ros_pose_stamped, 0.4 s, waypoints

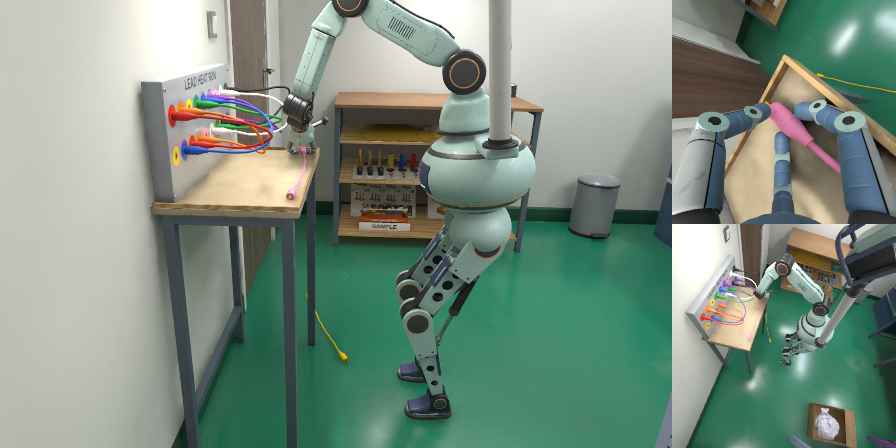R 462 -249 839, 2 -73 -68, 0 68 -73, 31, tips 0 -25 147, 21 9 146, -21 10 146. Base. Camera 273 1530 1245, 4 -93 -36, -100 -4 1
pose: {position: {x: 0.4617, y: -0.2486, z: 0.8389}, orientation: {x: -0.003, y: 0.916, z: -0.400, w: 0.009}}
gripper: {position: 0.0311}
thumb: {thumb_x: 0.0000, thumb_y: -0.0246, thumb_z: 0.1468}
index: {index_x: 0.0206, index_y: 0.0091, index_z: 0.1459}
middle: {middle_x: -0.0214, middle_y: 0.0097, middle_z: 0.1461}
base: {forward: 0.0000, left: 0.0000, turn_left: 0.000}

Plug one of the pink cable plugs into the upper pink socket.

pose: {position: {x: 0.4618, y: -0.2497, z: 0.8315}, orientation: {x: -0.003, y: 0.916, z: -0.400, w: 0.009}}
gripper: {position: 0.0163}
thumb: {thumb_x: 0.0000, thumb_y: -0.0162, thumb_z: 0.1464}
index: {index_x: 0.0153, index_y: 0.0089, index_z: 0.1463}
middle: {middle_x: -0.0137, middle_y: 0.0077, middle_z: 0.1462}
